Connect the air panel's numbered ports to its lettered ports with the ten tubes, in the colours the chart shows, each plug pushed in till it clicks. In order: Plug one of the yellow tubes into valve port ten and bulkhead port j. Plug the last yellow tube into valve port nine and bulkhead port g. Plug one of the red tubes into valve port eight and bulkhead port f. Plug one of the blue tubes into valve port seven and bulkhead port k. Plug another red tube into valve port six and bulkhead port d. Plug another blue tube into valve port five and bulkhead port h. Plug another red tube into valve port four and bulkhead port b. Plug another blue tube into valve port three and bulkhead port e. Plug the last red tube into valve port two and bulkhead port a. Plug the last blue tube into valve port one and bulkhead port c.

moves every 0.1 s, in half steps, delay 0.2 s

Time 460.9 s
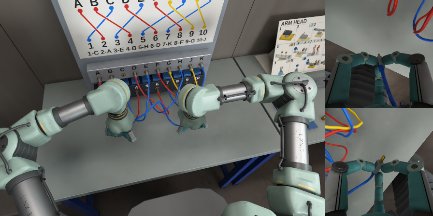C555 R529677352510598519523516404014t500483632i512507632m489507631e593615347 L469668340501600500527499596009t500515631i510495631m489494631e411619301

R465624489480500496500e455610510 Li491507492
R475602492486500497500e466594503 L502496498
R485580493492500499500e478580498
R494554497e492552497
R498534496m500495498e496538496
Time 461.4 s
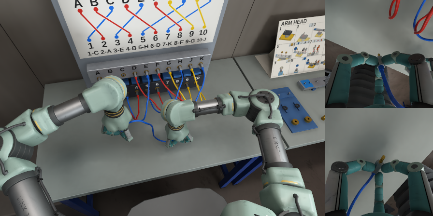C555 R522702351514599504524501403014t500483632i512507632m489507631e585634349 L468667340500600500528500596009t500515631i510495631m489494631e411618301

R500516498e498518498 L502498498
hold
R502500498
hold
hold
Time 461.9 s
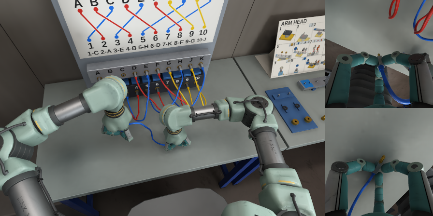C555 R522708350513599504524500403014t500483632i512507632m488507631e584641349 L468667340500600500528500596009t500515631i510495631m489494631e411618301

hold
Li492508492m508508493
hold
R502498498 L502496498
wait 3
R504498498t500505497i500497499m500497499
Rt500501499i500499500m500499500
R506496499t500499500i501501500m499501500
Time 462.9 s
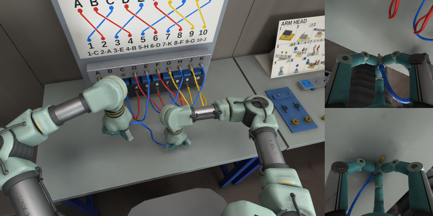C555 R522709350513599503524500403014t500483632i512507632m488507631e584641349 L469667340500600500528500596009t500515631i510496631m488495631e411618301

R506496499t500497500i502501500m498501500
R506496499t500496500i504502500m496502500
R506496499t500495500i506503500m494503500
R512488501t500490500i512506500m489506501 L502496498
R518474502500498502500t500492500 L500492496t500492495i493506493
